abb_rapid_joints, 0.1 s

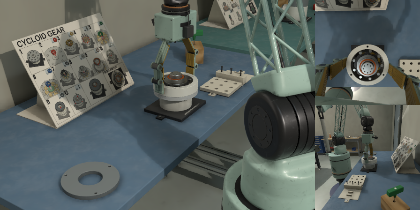R joints 105 25 124 0 31 -28, -120 -573 93, 0 0 -100, -98 -22 0, 149. Torso joints 31. Base. Camera 691 471 653, -52 -73 -44, -81 58 -2
MoveAbsJ [104.8,24.6,124.5,0.2,30.9,-27.6], vmax, fine, tool0;
g_MoveTo 149.2;
Set_torso [31.4];
Set_base [0.0,0.0,0.0];

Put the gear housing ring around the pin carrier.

g_MoveTo 161.5;
Set_base [0.1,-0.1,0.0];
